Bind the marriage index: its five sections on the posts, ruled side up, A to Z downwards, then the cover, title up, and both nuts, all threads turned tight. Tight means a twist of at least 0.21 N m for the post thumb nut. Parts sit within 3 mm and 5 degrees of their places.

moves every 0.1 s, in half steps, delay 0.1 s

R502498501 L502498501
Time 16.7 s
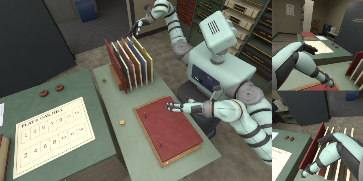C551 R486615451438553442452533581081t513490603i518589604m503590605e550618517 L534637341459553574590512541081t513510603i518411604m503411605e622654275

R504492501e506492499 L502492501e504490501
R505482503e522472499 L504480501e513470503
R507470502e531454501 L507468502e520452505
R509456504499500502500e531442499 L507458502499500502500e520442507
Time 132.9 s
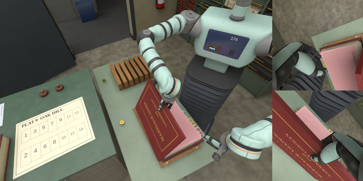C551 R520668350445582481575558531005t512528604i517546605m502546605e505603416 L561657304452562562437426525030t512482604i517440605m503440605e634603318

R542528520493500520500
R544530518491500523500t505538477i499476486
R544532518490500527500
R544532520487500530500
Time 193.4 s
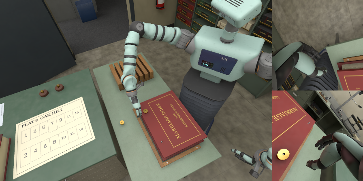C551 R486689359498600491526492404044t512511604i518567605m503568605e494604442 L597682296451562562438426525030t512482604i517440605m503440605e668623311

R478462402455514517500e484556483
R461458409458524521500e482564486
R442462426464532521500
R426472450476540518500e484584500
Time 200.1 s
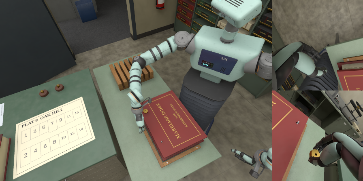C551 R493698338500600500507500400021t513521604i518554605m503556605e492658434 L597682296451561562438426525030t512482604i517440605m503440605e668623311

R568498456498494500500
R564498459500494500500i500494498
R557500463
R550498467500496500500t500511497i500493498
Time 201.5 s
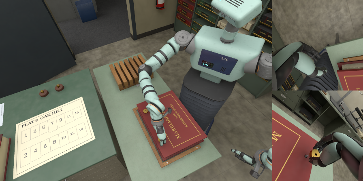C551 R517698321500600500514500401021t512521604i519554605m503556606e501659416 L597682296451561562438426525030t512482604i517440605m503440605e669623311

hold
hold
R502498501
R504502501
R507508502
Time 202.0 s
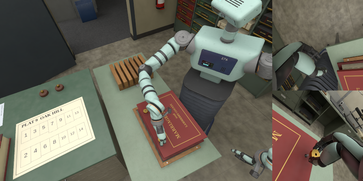C551 R517699321500600500514500401021t512521604i519554605m503556606e501659417 L597682296451561562438426525030t512482604i517440605m503440605e669623311

R509512502t502511497i499494498m501495498
R507512502
R502510501
R500508502
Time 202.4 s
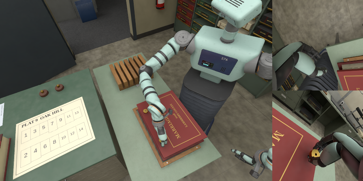C551 R519702321500600500514500401021t513521604i518554605m504556605e502661416 L597682296451561562438426525030t512482604i517440605m503440605e669623311

R501508504
R501506504
R500504502
hold
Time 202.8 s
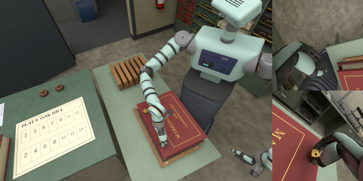C551 R519704321500600500514500401021t514521604i518554605m504556605e502662416 L597682296451561562438426525030t512482604i517440605m503440605e669623311

hold
R500498502500542500500
R499498502500586500500
R499498502500600502500t500513497i499493498
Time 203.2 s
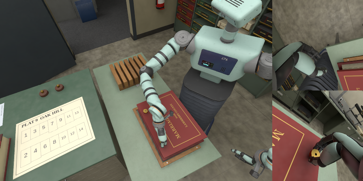C551 R519705321500600500500500400021t513521604i518554605m504556605e503662416 L597682296451561562438426525030t512482604i517440605m503440605e668623311

R498498500500602502500t501514496i499492498m500494498
R497498503498604500500i499491498
R497498503500604500500e555502439
R497498503500602502500
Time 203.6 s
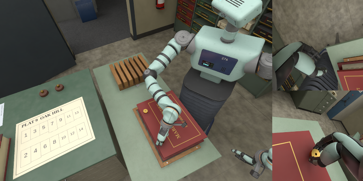C551 R518705320501600500430501429021t513522604i518555605m504556605e509664409 L597682296451561562438426525030t512482604i517440605m503440605e668623311

R497498505501594504500t500511497i500493498m500495498
R500496506500558502500t500504499i500498499m500499499
R500496506500520502500t500501500i500501500m500501500
Rt500499500i500502500m500502500
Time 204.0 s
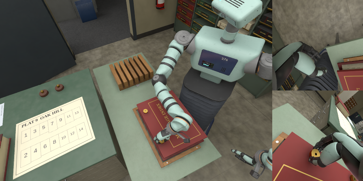C551 R518705320500600500401500484022t514521604i518554605m504556605e521664397 L597682295451561562438426525030t512482604i517440605m503440605e668623311

Rt500498500i500502500m500502500
Rt500498500i500503500m500503500
R501498504t500496500i499506500m500505500
Rt499496500
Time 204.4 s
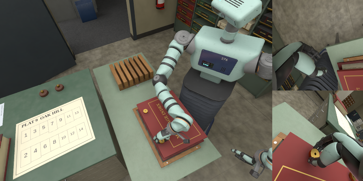C551 R518705321500600500401500486027t514519604i518557605m504559605e522664397 L597682296451561562438426525030t512482604i517440605m503440605e669623311

Rt499498500
hold
R499496502500498500500
R493496489500486500500
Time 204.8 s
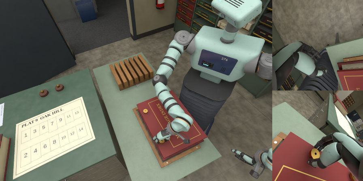C551 R518705321500600500401500486034t513516604i517562605m504563605e522664397 L597682296451561562438426525030t512482604i517440605m503440605e669623311

R486498479500474500500
R480498478500468500500
R475496483500466500500
R473496492498464499500t499503500
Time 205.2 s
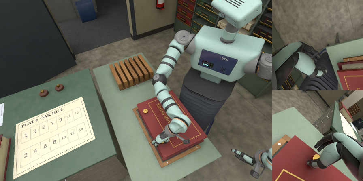C551 R515705316500600501405500470037t514513604i517562605m504563605e521662397 L597682296451561562438426525030t512482604i517440605m503440605e669623311

R474496504498464499500t498504500
R477496516500466500500t496505500
R482498525500466500500t491505500e462498536
R493498531500466500500t490501500e462500538
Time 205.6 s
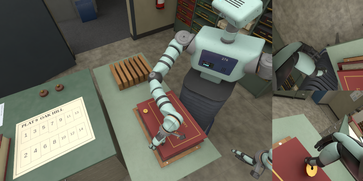C551 R511705315500600500416500446033t523517604i517563605m504563605e514661402 L597682295451561562438426524030t512482604i517440605m503440605e669623311

R508500531500464500500t487495500e470504536
R521502526500464498500t490490501
R531500515500464498500t493487501
R533498502500466500500t497489501
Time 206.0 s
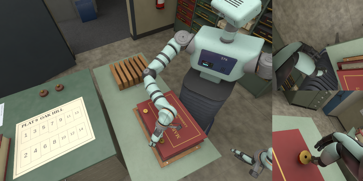C551 R511705320500600500433500426027t509523603i517563605m504563605e507661410 L596681296451562562438426525030t512482604i517440605m503440605e669623311

R533498492500466500500t503496500
R527498485500466500500t505500500
R519496479500468500500t506502500
R512496474500468498500t506504500
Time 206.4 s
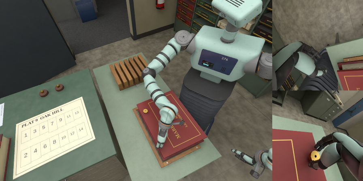C551 R518705318499600500455500411038t508512604i517563605m504563605e506662411 L597682296451561562438426525030t512482604i517440605m503440605e668623311

R502496473500466498500t505507500
R490496478500466500500t502508500
R482498486498466500500t500509500
R477498498498466500500t497508499
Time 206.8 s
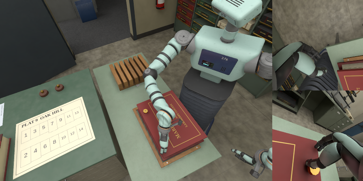C551 R520705312500600501480501402038t517513605i517563605m504563605e508660408 L597682296451561562438426525030t512482604i517440605m503440605e668623311

R473498509500468500500t494505499
R478498520500468498500t492500500
R487500530498468499500t492495501
R496500534500480500500t494491501
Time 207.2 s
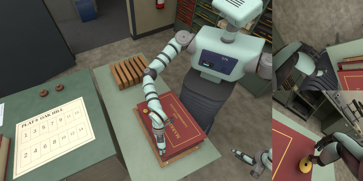C551 R516705312500600500505500400024t516526603i517563605m504563605e507660409 L597682296451561562438426525030t512482604i517440605m503440605e668623311

R504500534t497488502
R515500529t500487502
R524498523t503488501
Rt506492501
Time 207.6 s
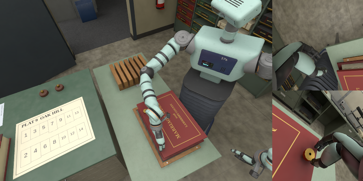C551 R516705318500600500514500401032t506518604i517563605m504563605e503661414 L597682296451561562438426525030t512482604i517440605m503440605e669623311

R505498505t506497500
Rt503503500
hold
R503496503t500504500
